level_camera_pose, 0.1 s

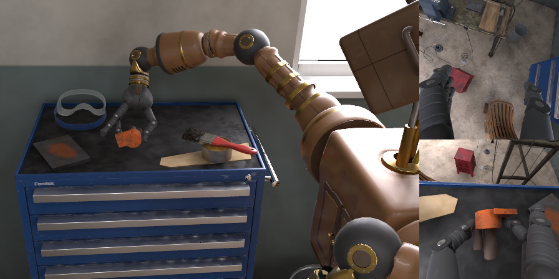R -188 686 1260, -5 76 -65, -98 -17 -13, 41, tips 0 -32 144, 23 83 143, 0 27 146, -23 84 143. L 84 577 413, -50 86 -10, -31 -7 95, 126, tips 0 76 145, 23 -74 147, 0 -74 147, -23 -74 147. Camera 744, 2 48 88, 100 -5 0
R453671565495576435402483487041t500500500i500500500m500500500r500500500 L521644353450586490469493595126t500500500i500500500m500500500r500500500

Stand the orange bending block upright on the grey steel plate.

R452664565494578438405477480027t500524492i500505497m500468487r500505496
